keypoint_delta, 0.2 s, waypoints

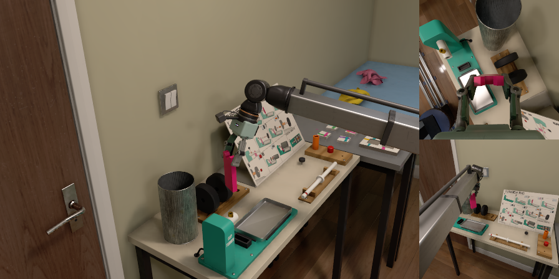R 35 673 1201, -39 90 -19, -47 -2 88, 49. Camera 915, -2 45 89, 100 5 0

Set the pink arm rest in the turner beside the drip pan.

R507533444519497492505498458
